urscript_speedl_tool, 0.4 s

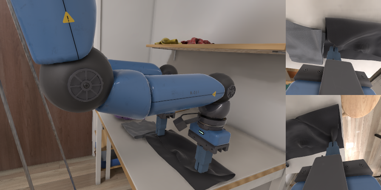R 189 293 396, 0 100 0, 42 0 -91, 2. L 93 296 593, 0 100 0, 42 0 -91, 3. Base. Camera 336, 2 25 97, 100 -8 0

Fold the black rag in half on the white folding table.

speedl(in_tool([-0.040, -0.001, 0.017, 0.00, 0.00, 0.00]), a=5) # right
rq_move(255) # right
speedl(in_tool([-0.058, -0.003, 0.012, 0.00, 0.00, -0.02]), a=5) # left
rq_move(255) # left
set_base([0.000, 0.000, 0.000])
